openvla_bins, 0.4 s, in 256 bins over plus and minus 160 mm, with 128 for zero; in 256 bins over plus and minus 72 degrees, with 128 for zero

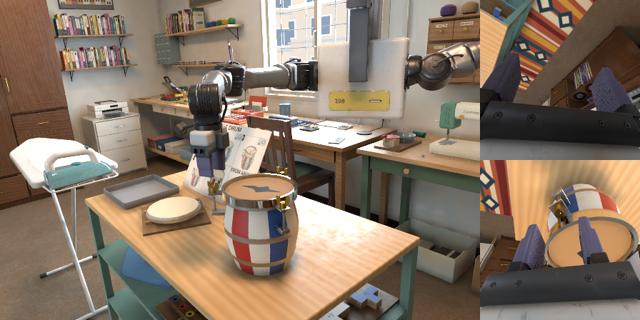R -70 21 902, 7 95 29, 46 -29 84, 46. L 716 -156 918, 7 96 29, 89 7 -44, 94. Base. Camera 536, -7 -96 -29

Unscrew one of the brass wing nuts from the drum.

126 131 129 128 134 130 125 128 128 128 128 128 128 255 128 128 128
